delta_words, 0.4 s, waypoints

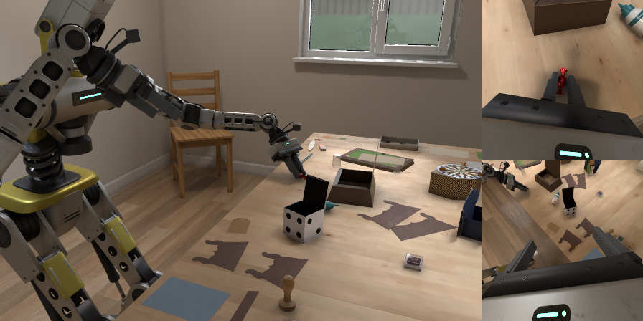R -161 181 842, 68 66 33, 55 -14 -83, 110. L 195 500 1335, 47 70 -53, -75 0 -66, 19. Camera 516, 0 32 95, 100 0 0

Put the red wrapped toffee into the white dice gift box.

L left 1 up 6 near 2 ccw 1 close 5
